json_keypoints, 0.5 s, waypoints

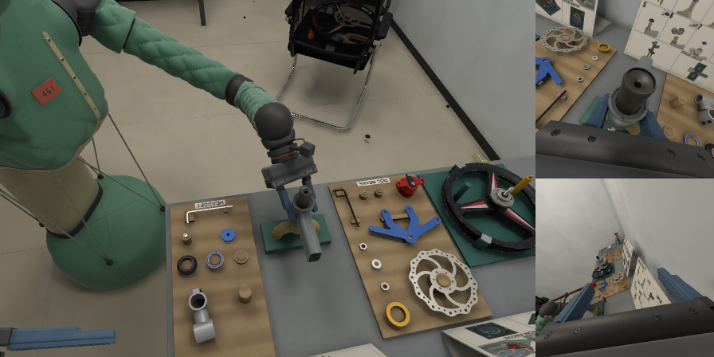R 699 -599 448, 91 33 -23, 30 -94 -16, 110. L 835 -167 124, 50 -60 -63, -77 -64 0, 47. Base. Camera 816 -568 772, -10 58 -81, 97 23 5
{"right": {"points": [589.3, -638.7, 476.4, 679.1, -537.5, 458.8, 718.6, -659.6, 438.1]}, "left": {"points": [774.7, -95.6, 198.6, 809.3, -188.8, 123.6, 860.5, -146.0, 123.6]}, "base": [0.0, 0.0, 0.000]}

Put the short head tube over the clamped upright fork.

{"right": {"points": [589.1, -638.7, 476.4, 679.1, -537.6, 458.8, 718.4, -659.7, 438.0]}, "left": {"points": [776.3, -95.4, 197.8, 814.8, -185.7, 123.1, 858.4, -149.2, 123.1]}}
